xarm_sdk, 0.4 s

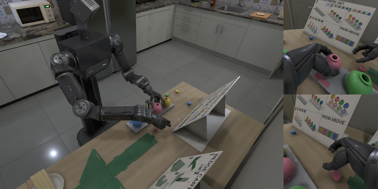R 658 -1 52, -12 56 -82, 98 20 0, 44, tips 12 11 105, 20 68 105, 5 68 105, -8 34 55, -18 33 50. L 557 87 56, 54 -61 -57, -75 -66 0, 51, tips 14 -8 104, 20 -70 105, 5 -73 105, -8 -36 47, -18 -35 43. Base. Camera 938 -578 796, -46 61 -65, 79 61 0
right.set_servo_cartesian([658.0, -1.5, 52.3, -179.8, -34.7, 101.6])
right.set_gripper_position(464)
right.move_thumb(12.4, 11.1, 104.7)
right.move_index(19.7, 67.9, 105.3)
right.move_middle(5.3, 67.6, 105.1)
right.move_ring(-8.1, 34.1, 55.1)
right.move_little(-17.7, 32.8, 49.8)
left.set_servo_cartesian([557.4, 87.0, 56.1, 180.0, -55.1, -48.4])
left.set_gripper_position(535)
left.move_thumb(13.8, -8.4, 104.5)
left.move_index(20.0, -69.9, 105.3)
left.move_middle(5.4, -73.5, 105.1)
left.move_ring(-8.1, -35.6, 47.3)
left.move_little(-18.3, -35.2, 43.1)
base.move(0.0, 0.0, 0.0)

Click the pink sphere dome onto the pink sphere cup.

right.set_servo_cartesian([658.0, -1.5, 52.4, -179.8, -34.6, 101.6])
right.set_gripper_position(465)
right.move_thumb(12.5, 11.4, 104.7)
right.move_index(19.6, 68.1, 105.4)
right.move_middle(5.2, 68.3, 105.0)
right.move_ring(-8.2, 34.0, 55.2)
right.move_little(-17.5, 32.9, 49.9)
left.set_servo_cartesian([557.7, 86.3, 44.8, 179.7, -54.9, -48.2])
left.set_gripper_position(362)
left.move_thumb(17.5, -56.7, 86.0)
left.move_index(18.0, -46.9, 101.3)
left.move_middle(4.9, -46.1, 97.6)
left.move_ring(-8.2, -35.7, 47.1)
left.move_little(-18.1, -35.3, 43.2)
base.move(0.0, -0.1, 0.0)
